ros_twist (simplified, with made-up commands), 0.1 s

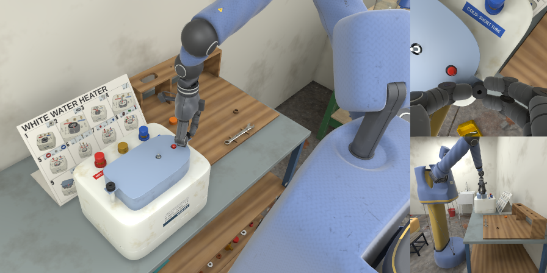R 555 -51 265, 0 0 -100, 56 -83 0, 15, tips 0 -21 159, 15 17 160, -15 17 160. Base. Camera -84 528 1113, 50 -52 -70, -67 -74 7

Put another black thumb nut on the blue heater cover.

twist: {linear: {x: 0.000, y: 0.000, z: 0.000}, angular: {x: 0.00, y: 0.00, z: -1.75}}
gripper: {position: 0.001}
thumb: {thumb_x: 0.000, thumb_y: 0.000, thumb_z: 0.000}
index: {index_x: 0.000, index_y: 0.000, index_z: 0.000}
middle: {middle_x: 0.000, middle_y: 0.000, middle_z: 0.000}
cmd_vel: {linear: {x: 0.000, y: 0.000}, angular: {z: 0.00}}
